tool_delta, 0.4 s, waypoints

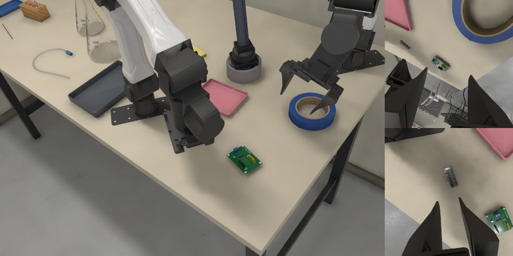R -83 616 573, -3 98 17, 97 -2 26, 36. L 177 569 588, -52 83 -22, 75 32 -57, 75. Camera 678, -8 73 68, 99 11 0

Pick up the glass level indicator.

R500513510508502478500 L500500500
